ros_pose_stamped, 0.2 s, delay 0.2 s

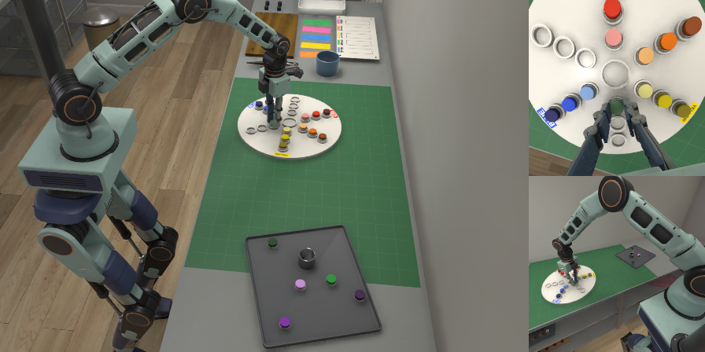R 483 376 864, 0 1 -100, 62 -79 0, 24. Base. Camera 585 -940 1867, -7 72 -69, 99 10 0
pose: {position: {x: 0.4831, y: 0.3758, z: 0.8643}, orientation: {x: -0.946, y: -0.325, z: -0.001, w: 0.003}}
gripper: {position: 0.0243}
base: {forward: 0.0000, left: 0.0000, turn_left: 0.000}

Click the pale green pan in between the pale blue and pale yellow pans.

pose: {position: {x: 0.4832, y: 0.3748, z: 0.8633}, orientation: {x: -0.946, y: -0.325, z: 0.000, w: -0.001}}
gripper: {position: 0.0355}
base: {forward: 0.0000, left: -0.0001, turn_left: 0.000}
